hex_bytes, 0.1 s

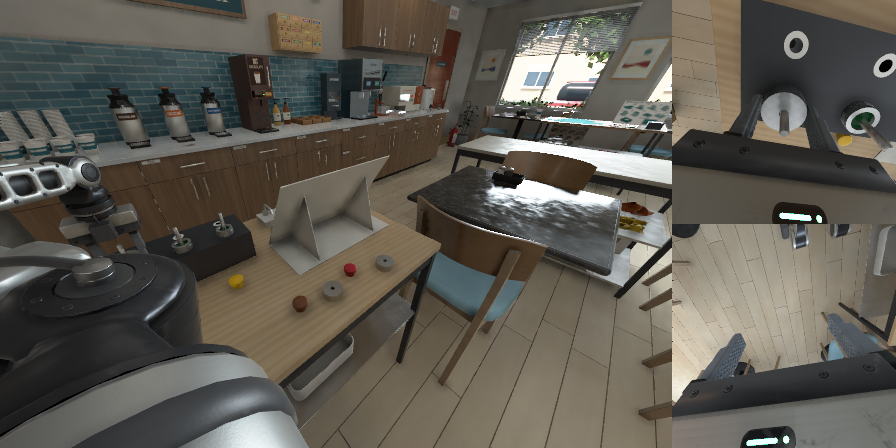R 373 35 -97, 0 100 0, -67 0 74, 110. L -494 352 403, 0 100 0, 78 0 63, 55. Base. Head 48 32. Camera 480, 0 54 84, 100 0 0

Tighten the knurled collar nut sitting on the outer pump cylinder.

800800800800800800000800800800800800800974800800800800800
